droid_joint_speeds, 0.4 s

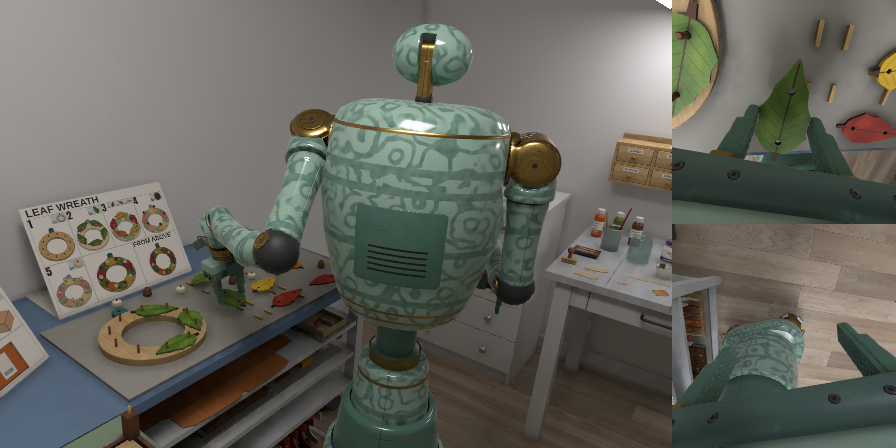R joints 5 4 -12 95 43 -118 52, 362 -196 789, 0 0 -100, 0 -100 0, 110. L joints -52 -5 57 127 83 -101 45, 13 443 878, 17 -7 -98, 86 -47 18, 54. Torso joints 428. Base. Camera -1131 -106 1530, 92 22 -33, 25 -97 6

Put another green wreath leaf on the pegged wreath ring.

[0.00, 0.00, 0.00, 0.01, 0.01, -0.02, 0.00, 0.00, 0.01, 0.28, 0.44, -0.56, 0.29, -0.18, -1.02, 0.60, -0.003, 0.000, 0.000, 0.000]
